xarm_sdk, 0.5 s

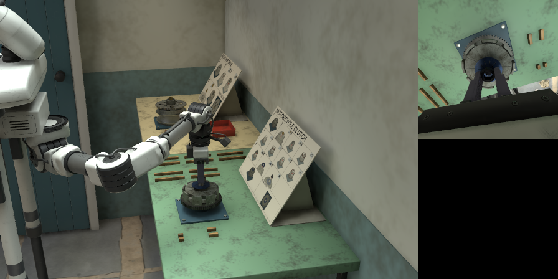R 714 -51 125, 0 0 -100, -13 -99 0, 25. Base. Camera 483 -1480 848, 17 91 -38, 98 -18 -1
arm.set_servo_cartesian([714.1, -51.1, 124.9, 179.8, -0.2, -7.5])
arm.set_gripper_position(194)
base.move(0.0, 0.0, 0.0)

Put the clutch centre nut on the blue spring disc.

arm.set_servo_cartesian([714.4, -51.3, 115.1, 179.8, -0.2, -7.5])
arm.set_gripper_position(91)
base.move(0.0, -0.1, 0.0)
